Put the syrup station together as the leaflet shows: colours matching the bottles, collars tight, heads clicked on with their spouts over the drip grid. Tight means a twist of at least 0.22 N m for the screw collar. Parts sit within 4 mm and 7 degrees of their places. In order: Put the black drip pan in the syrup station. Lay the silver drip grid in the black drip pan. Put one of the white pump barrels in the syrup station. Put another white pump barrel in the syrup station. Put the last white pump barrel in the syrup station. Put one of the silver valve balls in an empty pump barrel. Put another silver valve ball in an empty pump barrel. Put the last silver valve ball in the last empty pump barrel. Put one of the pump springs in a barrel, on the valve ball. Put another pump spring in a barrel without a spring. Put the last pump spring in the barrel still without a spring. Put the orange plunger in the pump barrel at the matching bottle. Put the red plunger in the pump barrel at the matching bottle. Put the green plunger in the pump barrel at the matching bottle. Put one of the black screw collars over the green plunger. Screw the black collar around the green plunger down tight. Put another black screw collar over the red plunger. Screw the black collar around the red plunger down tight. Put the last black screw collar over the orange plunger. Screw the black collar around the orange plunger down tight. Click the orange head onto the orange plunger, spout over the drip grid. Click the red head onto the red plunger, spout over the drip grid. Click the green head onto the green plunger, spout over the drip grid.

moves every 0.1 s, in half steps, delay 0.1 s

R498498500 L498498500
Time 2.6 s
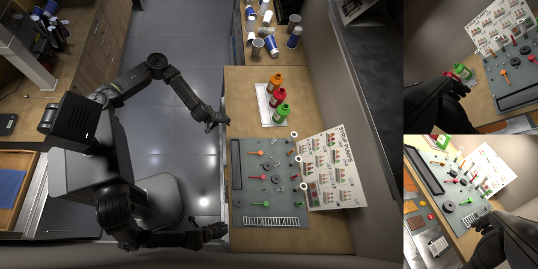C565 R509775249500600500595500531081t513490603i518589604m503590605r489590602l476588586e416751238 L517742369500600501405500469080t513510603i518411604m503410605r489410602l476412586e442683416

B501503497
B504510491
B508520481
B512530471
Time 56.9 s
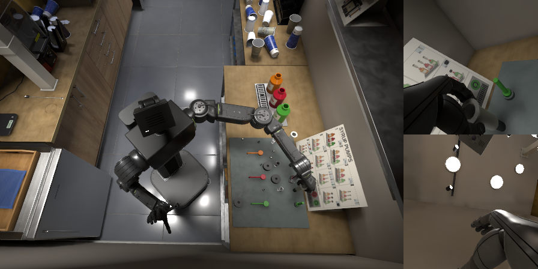C565 R456723250543443429462418543081t513490603i518589604m503590605r489590602l476588586e387794309 L628784299500600500419500559031t512483604i520440605m505439605r492466555l482467550e566728374

Li500504500m500505500
Lt500496500i500504500m500504500
Lt500501500i500504500m501500500
Lt501497500i500501500m500501500
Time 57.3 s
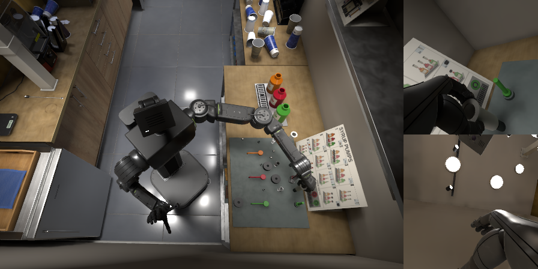C565 R456723250543443429462418543081t513490603i518589604m503590605r489590602l476588586e387794309 L628784299500600500419500559025t512481604i520444605m505443605r492466555l482467550e566728374

Lt501490498i500503499m500505498r500500498l500500498
L496496501t502482495i499506498m499508497l501500498
L496488501t501482495i499508498m500508497r500500497
L498478502i499509498m500510497l501500498
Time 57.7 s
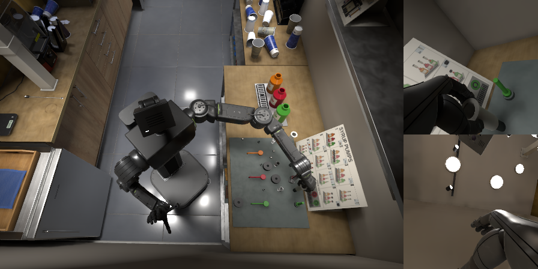C565 R456723250543443429462418543081t513490603i518589604m503590605r489590602l476588586e387794309 L628784299500600500419500559022t513478604i520444605m505443605r492466554l482467548e566728374

L498460502r500500498
L498446502r500500498l500500498
L496440499500500502500i498509497r500500498l500500498
L496446499
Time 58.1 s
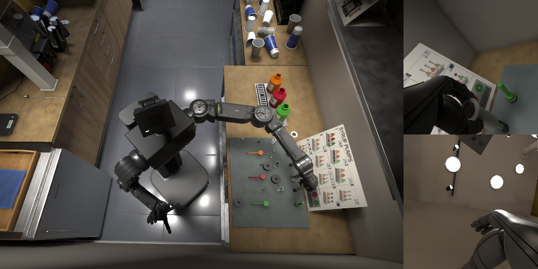C565 R456723250543443429462418543081t513490603i518589604m503590605r489590602l476588586e387794309 L628778299500600500419500559022t513479604i521444605m506443605r492466551l482467546e566725375

L496466501r500500498l500499498
L498482502
hold
Lr500499498l500499499
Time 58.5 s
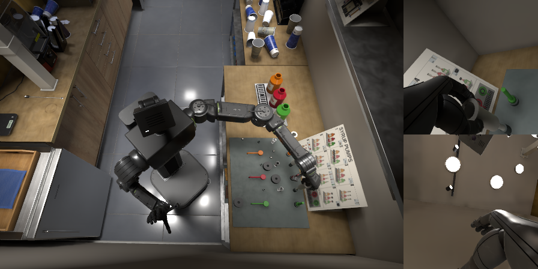C565 R456723250543443429462418543081t513490603i518589604m503590605r489590602l476588586e387794309 L628772299499600500419499559022t512479604i520445605m506444605r492466549l482466544e566723375

hold
L498496502
L496482509
L496462520e502480521
L496434538500500498500e499468541
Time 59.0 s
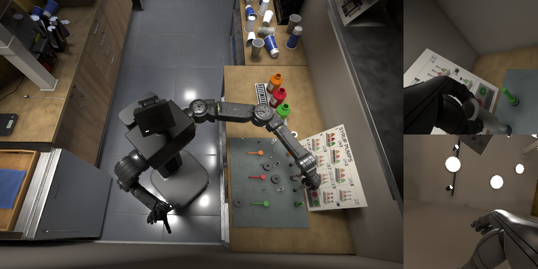C565 R456723250543443429462418543081t513490603i518589604m503590605r489590602l476588586e387794309 L628772300499600500419499559022t512479604i520445605m506444605r492466548l482465543e566723375

L494412554r500499499l500499499e498462555
L494404574e495464571
L493406589500500500500
L492418603
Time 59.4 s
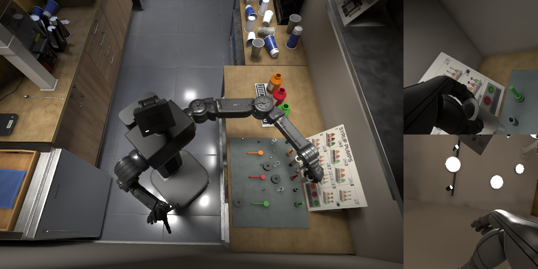C565 R456723250543443430462418543081t513490603i518589604m503590605r489590602l476588586e387793309 L628759308500600500419500559022t512479604i520445605m506444605r492465547l482465543e566717384

L492430613500500500500
L492446621500500500500
L491460627
L492476631500500500500
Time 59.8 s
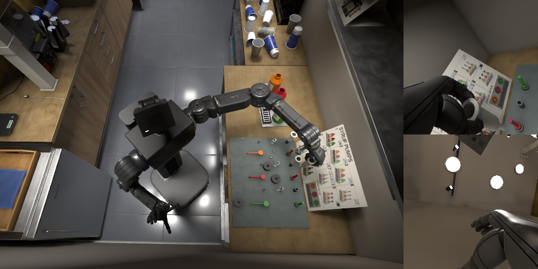C565 R456723250543443430462418543081t513490603i518589604m503590605r489590602l476588586e387794309 L627747326501600499419501559022t512479604i520445605m506444605r492465547l482464542e563714401

L492486633500500498500
L492492633
L490494633
L490496633
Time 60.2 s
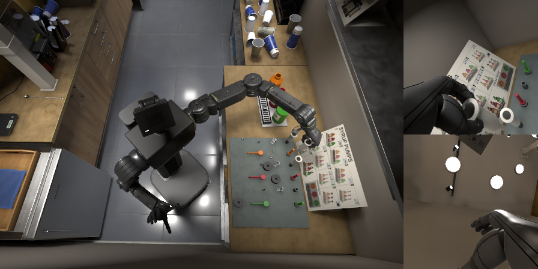C565 R456723251543443430462418543081t513490603i518589604m503590605r489590602l476588586e387794309 L626744349502600499419502559022t512479604i520445605m506444605r492465547l482464542e557717417

L492496633500500500500
L492496633
L492496633
L490496633
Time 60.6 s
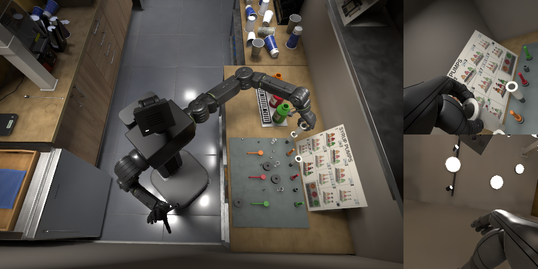C565 R456723251543443430462418543081t513490603i518589604m503590605r489590602l476588586e387794309 L625744372502600499419503559022t512479604i520445605m506444605r492465547l482464542e548720430

Re500500502 L490494631500500498500e456520544
L490492631
L492492631
L491494629
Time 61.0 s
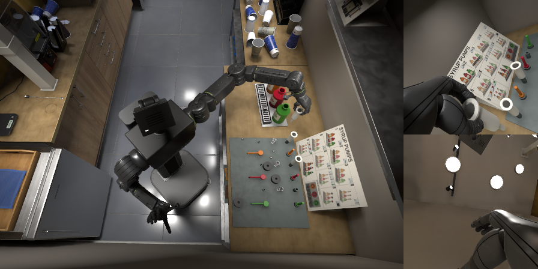C565 R456723251543443430462418543081t513490603i518589604m503590605r489590602l476588586e387794309 L623743394503600498419504559022t512479604i520445605m506444605r492465547l482464542e539723439

L492492621e473496523
L493492599e478488518
L495492571e483482513
L496494538
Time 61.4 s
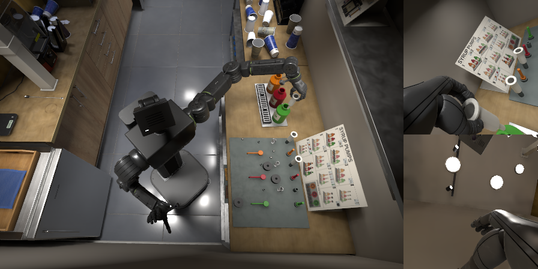C565 R456723251543443430462418543081t513490603i518589604m503590605r489590602l476588586e388794309 L622742416503600498419504559022t512479604i520445605m506444605r492465547l482464542e534723443

L497496516
hold
hold
hold
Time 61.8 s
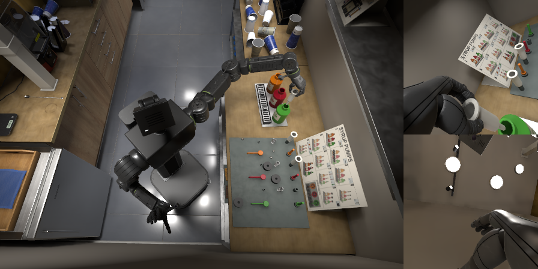C565 R456723251543443430462418543081t513490603i518589604m503590605r489590602l476588586e387793309 L622742421503600498419503559022t512479604i520445605m506444605r492465547l482464542e533722443

L497502497500500498500
L497510495
L497524497
L498538500
L498552500
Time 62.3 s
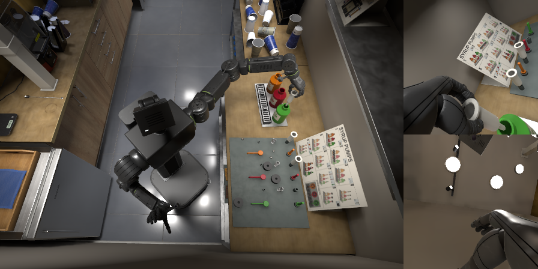C565 R456723251543443430462418543081t513490603i518589604m503590605r489590602l476588586e387793309 L622744420504600498419504559022t512479604i520445605m506444605r492465547l482464542e532722444

L498560500
L496556499
L496544499
L496538499
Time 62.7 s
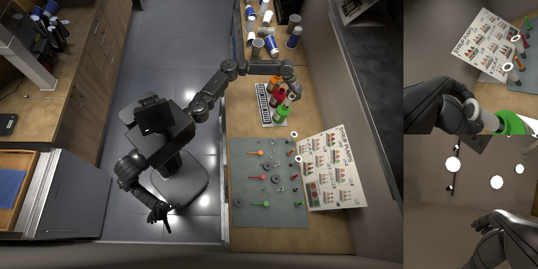C565 R456723251543443430462418543081t513490603i518589604m503590605r489590602l476588586e387793309 L622754420504600498419504559022t512479604i520445605m506444605r492465547l482464542e531723445

L498542500
L498554500
L498562500
L496560499
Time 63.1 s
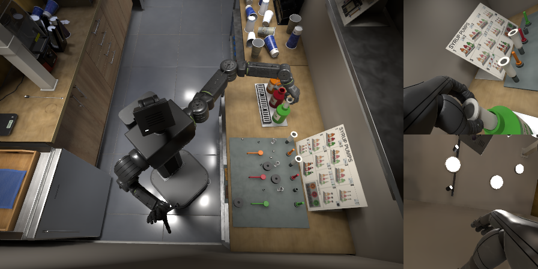C565 R456723251543443430462418543081t513490603i518589604m503590605r489590602l476588586e387793309 L622763420504600498419504559022t512479604i520445605m506444605r492465547l482464542e530724446

L496550499
L496530499
hold
L498502500
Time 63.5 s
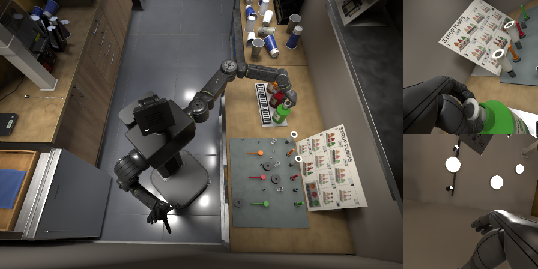C565 R456723251543443430462418543081t513490603i518589604m503590605r489590602l476588586e387793309 L622771420504600498419504559022t512479604i520445605m506444605r492465547l482464542e529725446

hold
hold
L498496500t501488497i499507498m500507497r500499500
L498494500t500496499i500502499m500503499r500499500
Lt500501500i500499500m500499500r500501500
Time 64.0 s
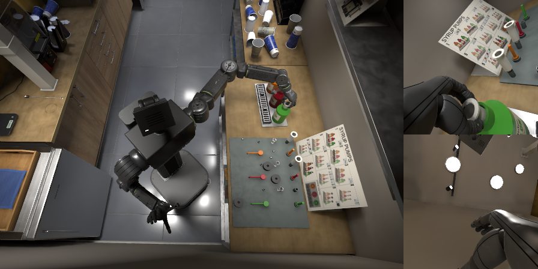C565 R456723251543443430462418543081t513490603i518589604m503590605r489590602l476588586e387793309 L622771420504600498419504559022t512479604i520444605m506443605r492464547l482464542e529725446

Lt500501500i500499500m500499500r500501500
Lt500501500i500498500m500498500
Lt500502500i500498500m500498500
Lt500506500i500494500m500493500r500500501l500501501
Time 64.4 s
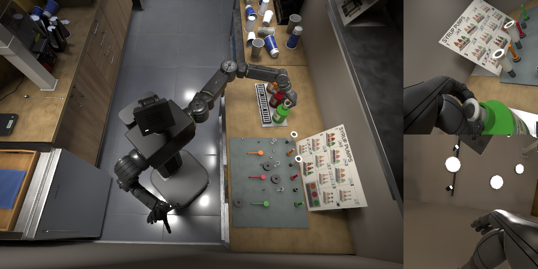C565 R456723251543443430462418543081t513490603i518589604m503590605r489590602l476588586e387793309 L622771420504600498419504559026t512481604i520442605m506441606r492465547l482464542e529725446

L498494500t500511500i500489500m500489499r500501503l501503502
L497478497t500515500i500484500m500485499r500501506l501502504
L499462487t500513500i500486500m500487500l501501505
L500454455t500508500l500500504
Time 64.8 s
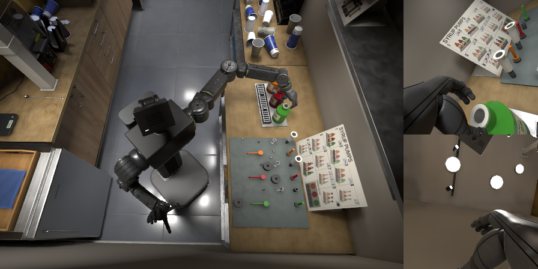C565 R456723251543443430462418543081t513490603i518589604m503590605r489590602l476588586e387793309 L622769420504600498419504559052t512493604i520428605m506428605r492466551l482467545e529725446

L504456417r500500502l500500503
L506468385r500500502
L509482371502500502500
L509498365r500500502l500500501
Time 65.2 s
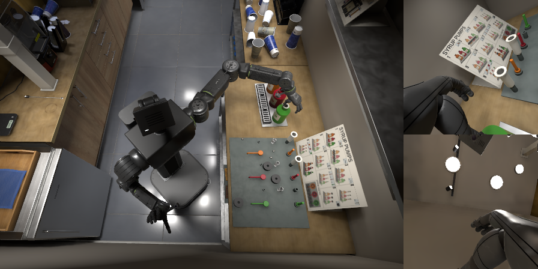C565 R456723251542443429462418543081t513490603i518589604m503590605r489590602l476588586e387793309 L623763406503600499419504559063t512499604i520423605m506422605r492466554l482467549e532723444

L509508365
L506514366500500502500
L506516368
L506518366500502502500
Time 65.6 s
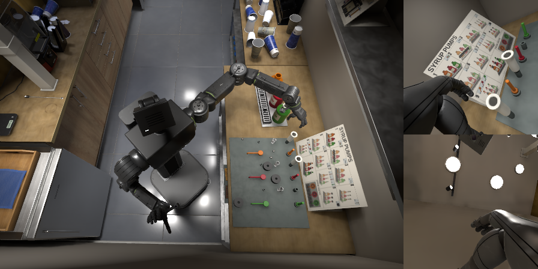C565 R456723251543443429462418543081t513490603i518589604m503590605r489590602l476588586e388793309 L625764383502600500419502559064t512499604i520423605m506422605r492466556l482467550e541721437

L506518366
L506522368500500502500
L506524370
L507528375500500502500e553502417
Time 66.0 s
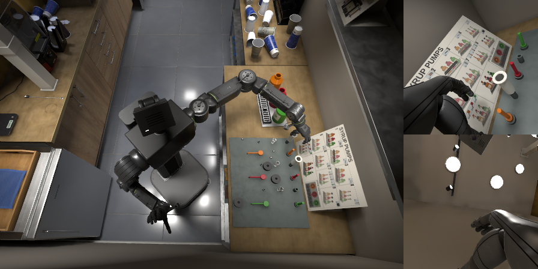C565 R456723250543443429462418543081t513490603i518589604m503590605r489590602l476588586e387793309 L627768360500600500419500559064t512499604i520423605m506422605r492466556l482467550e551721426

L505530380e547502416
L505526403e536500428
L503518429
L500510463
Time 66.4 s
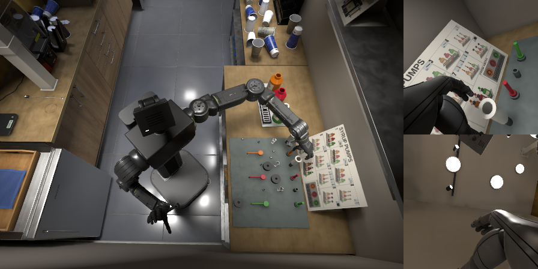C565 R456723250543443429462418543081t513490603i518589604m503590605r489590602l476588586e387793309 L629773341499600500419499559064t512499604i520423605m506422605r492466556l482467550e560722412

hold
L497500497
hold
hold
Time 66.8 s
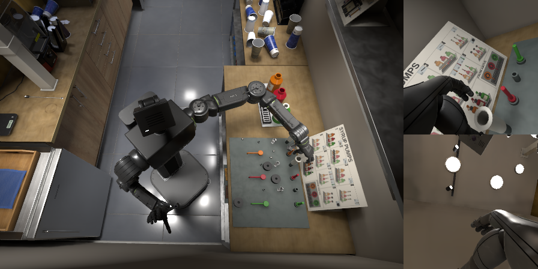C565 R456723251543443430462418543081t513490603i518589604m503590605r489590602l476588586e387793309 L629774337499600500419500559064t512499604i520423605m506422605r492466556l482467550e561722408

L498518500t500496500i500503500m500503500
L498536502t500494500i500505500m500505500
L498550502t500494500i500506500
L498546502t500494500i500505500m500505500
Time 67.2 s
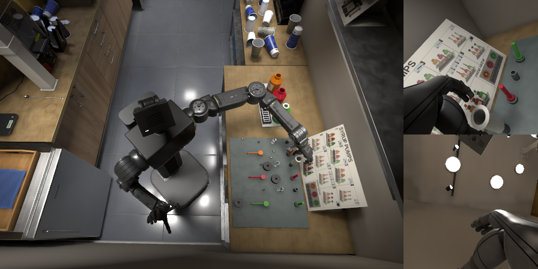C565 R456723250543443429462418543081t513490603i518589604m503590605r489590602l476588586e387793309 L629779337499600500419500559054t512494604i520427605m506426605r492466556l482467550e561723407

L496536501t500495500i500505500m500505500
L496520499500500500500t500495500i500505500m500505500
L496510499t500495500i500505500m500505500
Li500505500m500505500
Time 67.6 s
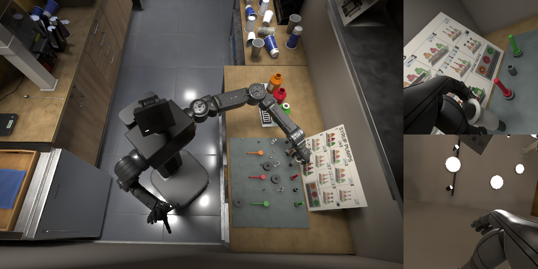C565 R456723250543443429462418543081t513490603i518589604m503590605r489590602l476588586e387793309 L629784337499600500419499559044t512489604i520433605m506432606r492466556l482467550e562725407

Lt500496500i500505500m500506500
Lt500496500i500505500m500506500
Lt500496500i500505500m500506500
Lt500496500i500505500m500506500
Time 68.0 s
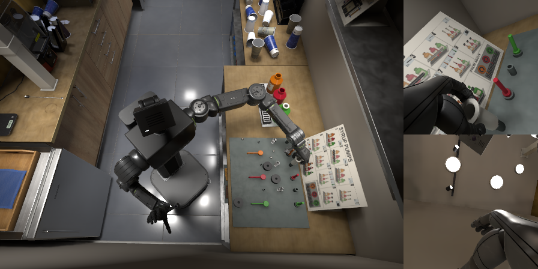C565 R456723250543443429462418543081t513490603i518589604m503590605r489590602l476588586e387793309 L629785337499600500419499559033t512484604i520439605m506439606r492466556l482467550e562725407

Lt500496500i500505500m500506500
Lt500496500i500505500m500506500
Lt500501500i500505500m500501499
Li500503500
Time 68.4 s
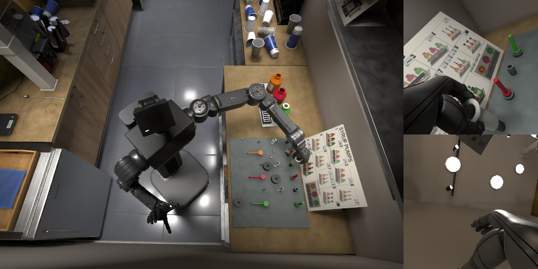C565 R456723250543443429462418543081t513490603i518589604m503590605r489590602l476588586e387793309 L629785337499600500419499559025t512482605i520444605m506444606r492466556l482467550e562725407

Lt501492499i499502499m499505498r500500499
L496496501t502484497i499504499m499508498r500500497l500500498
L496488501i499504498l501500498
L498476502t501487497i499506498
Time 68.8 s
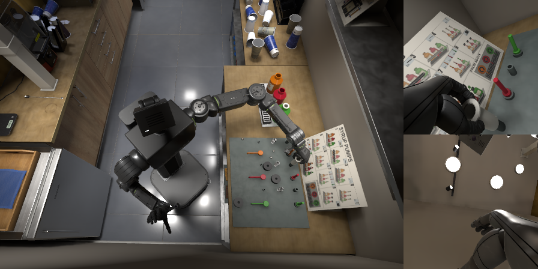C565 R456723250543443429462418543081t513490603i518589604m503590605r489590602l476588586e387793309 L629785338499600500419499559023t513480604i520445606m505444605r492466554l482467549e562725407

L498458500t500488497i499507498m500508497r500500498l501500498
L496444499r500500498
L496442499r500500498l500500498
L496448501r499500498l500500498
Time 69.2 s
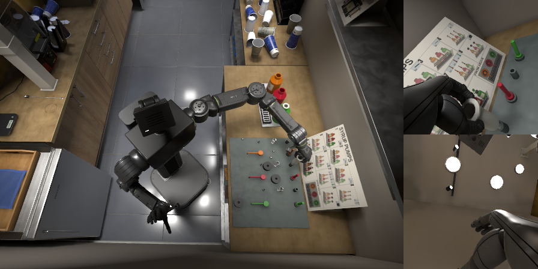C565 R456723250543443429462418543081t513490603i518589604m503590605r489590602l476588586e387793309 L629778337499600500419500559022t513480604i520445605m505444605r492466552l483467547e561724408

L498466502
Lm500508497r500500498l500500498
L498494500
hold
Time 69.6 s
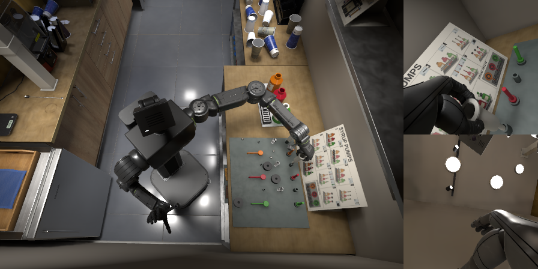C565 R456723251543443430462418543081t513490603i518589604m503590605r489590602l476588586e387793309 L629773338499600500419499559022t513480604i520445605m505445605r492466549l482467544e561722408

Lt500488497r500499499l500499499
L496494501
L496480509500498500500
L496458520500496500500
L494430538500494500500r499499499l500499499
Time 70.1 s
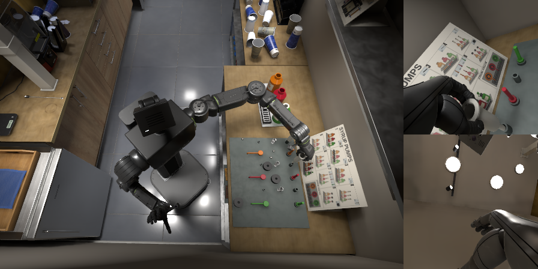C565 R456723250543443429462418543081t513490603i518589604m503590605r489590602l476588586e387793309 L629772338499600500419499559022t512480604i520445605m505445605r492466548l482466543e561722409

L494406556500492500500
L492398576500490498500t500487497m500509497
L491398590500490498500t500485496i499507498m500510496r500499499
L490412604500490498500t501484496i499508498
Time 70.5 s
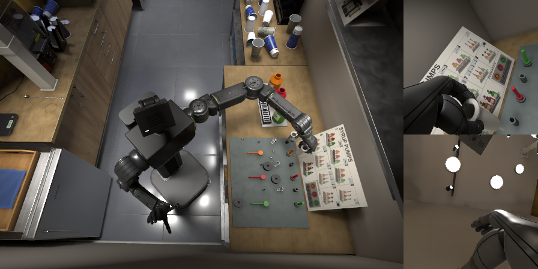C565 R456723250543443430462418543081t513490603i518589604m503590605r489590602l476588586e387793309 L628758346500600500417500555022t512480604i520445605m505445605r491465547l482465543e558719415

L492424615500490500500t501483496m500511496
L490440623502488500500
L491452629502488500500
L487466634502490500500
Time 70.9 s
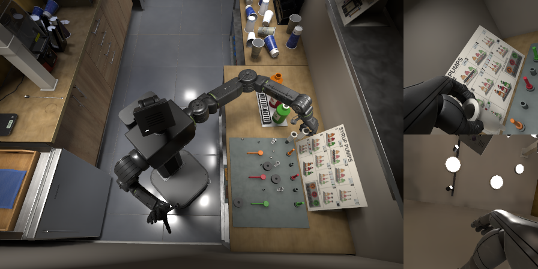C565 R456723251543443430462418543081t513490603i518589604m503590605r489590602l476588586e387793309 L627745365501600499413501550022t512480604i520446605m506445605r491464547l482465542e552719425

L489476637500490500500e453516557
L489480637500490498500e455520550
Re500500500 L489484637500490498500e456522542
L489484637502490498500e461514539
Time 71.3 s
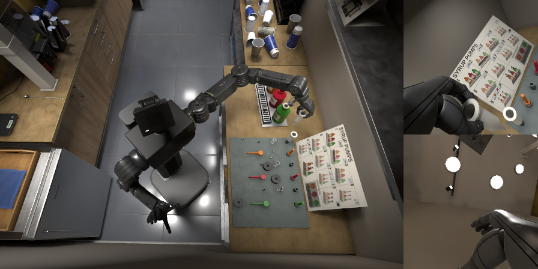C565 R456723251543443430462418543081t513490603i518589604m503590605r489590602l476588586e388794309 L625740388501600499411501545022t512480604i520446605m506445606r491464547l482465542e543721435

L487484636502492500500t502483495m499511495e459502536
L487486636502490500500e460490534
Re498496502 L487484636500490500500e459478530
Re500500500 L489492637500490498500e459470528
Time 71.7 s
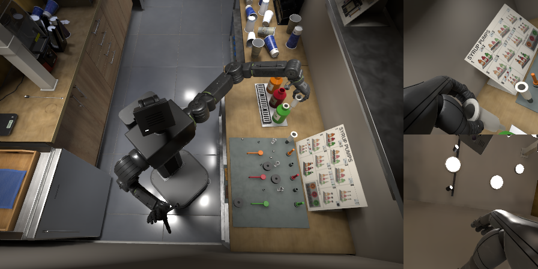C565 R456723251543443430462418543081t513490603i518589604m503590605r489590602l476588586e387793309 L624738412501600500408501540022t512480604i520446605m506445605r491464547l482465542e536722441

L489500637502490498500e460464524
L490510633502490498500e470470518
L490518623502490498500
L491522598
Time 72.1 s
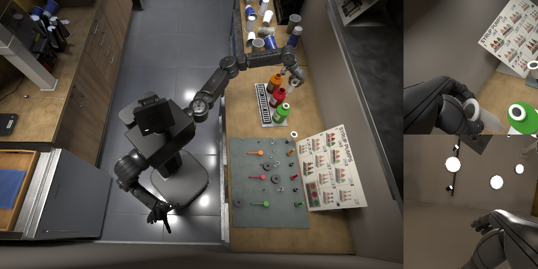C565 R456723251543443430462418543081t513490603i518589604m503590605r489590602l476588586e387793309 L622738435502600500406502534022t512480604i520446605m506445605r491464547l482465542e529717446

L493522572502494498500
L495514540
hold
hold
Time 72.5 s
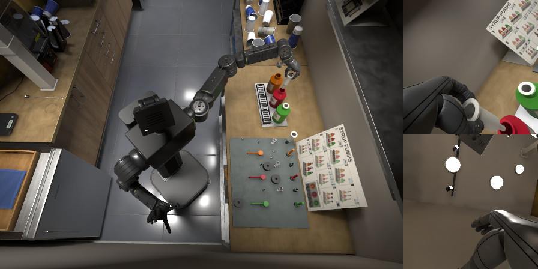C565 R456723251543443430462418543081t513490603i518589604m503590605r489590602l476588586e387793309 L621742450502600500405502531022t512480604i520446605m506445605r491464547l482465542e528717447

hold
hold
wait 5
L498504498498500498500
L499512496497500497500
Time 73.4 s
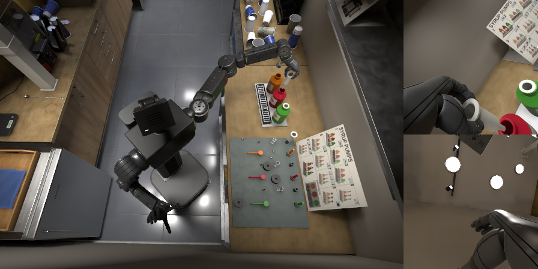C565 R456723251543443430462418543081t513490603i518589604m503590605r489590602l476588586e387793309 L621742450502600501405502531022t512480604i520446605m506445605r491464547l482465542e528717447

L498524498
L498538498t503483495i498508497m499511495
L498552500
L498560500
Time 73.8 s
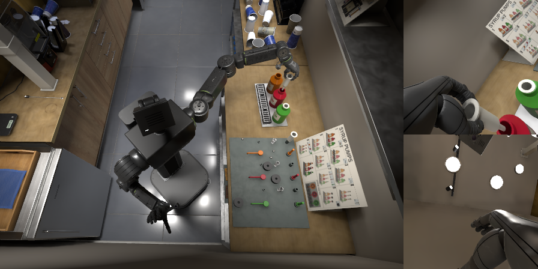C565 R456723251543443430462418543081t513490603i518589604m503590605r489590602l476588586e387793309 L621746450504600499405504531022t513480604i520446605m505445605r491464547l482465542e527718447

L496554499
L496544499t500483496
L497538497
L498540500
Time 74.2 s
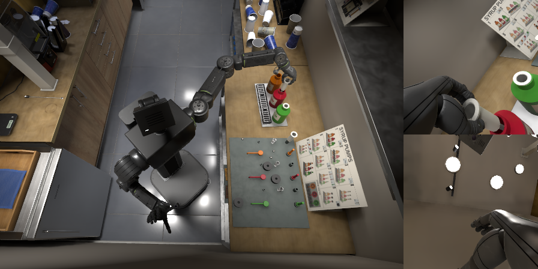C565 R456723251543443430462418543081t513490603i518589604m503590605r489590602l476588586e387793309 L621756450504600499405504531022t514480604i520445605m505445605r491464547l482465542e525720448

L498552500
L498562500
L498560500
L496550499
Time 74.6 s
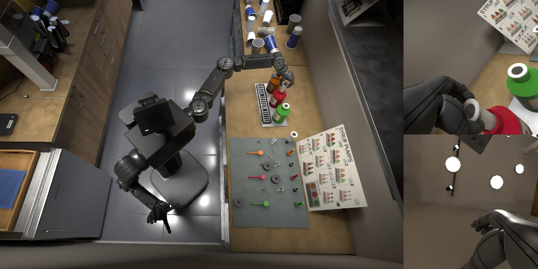C565 R456723251543443430462418543081t513490603i518589604m503590605r489590602l476588586e387793309 L621765450504600499405504531022t513480604i520446605m505445605r491464547l482465542e525722448

L496530499
hold
Lt499483496i499508498
hold
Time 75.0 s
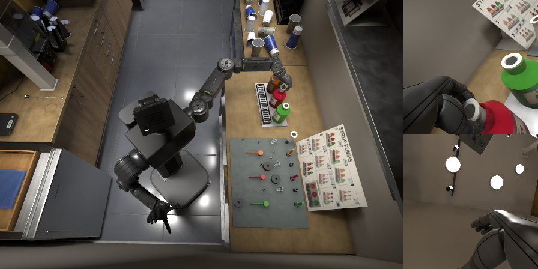C565 R456723251543443430462418543081t513490603i518589604m503590605r489590602l476588586e387793309 L621772450504600499405504531022t513480604i520446605m505445605r491464547l482465542e525724448

hold
L498496500t500491498i499504499m500506498
L498494500t501500500i500499500m500501500
Lt501501500m500499500
